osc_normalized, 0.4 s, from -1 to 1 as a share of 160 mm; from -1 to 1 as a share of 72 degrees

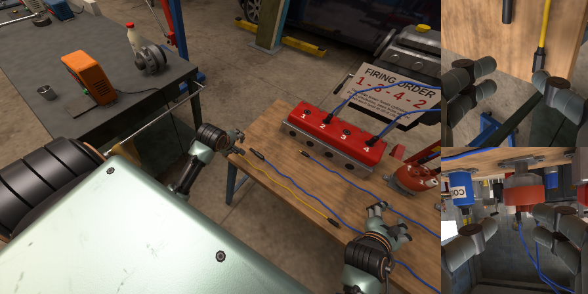R 525 -334 112, 88 -38 -30, 41 91 4, 31, tips 0 -25 146, 12 24 147, -12 24 147. L 501 223 89, 59 -7 -81, -80 12 -59, 32, tips 0 25 146, 12 -24 147, -12 -24 146. Base. Camera 111 39 695, 47 31 -83, 55 -83 0

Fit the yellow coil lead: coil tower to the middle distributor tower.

[-0.197, 0.137, -0.143, 0.446, 0.013, -0.160, 0.50, 0.000, 0.000, 0.000, 0.000, 0.000, 0.000, 0.000, 0.000, 0.000, -0.029, 0.025, -0.068, 0.015, 0.020, 0.011, 0.50, 0.000, 0.000, 0.000, 0.000, 0.000, 0.000, 0.000, 0.000, 0.000, 0.000, 0.000, 0.000]
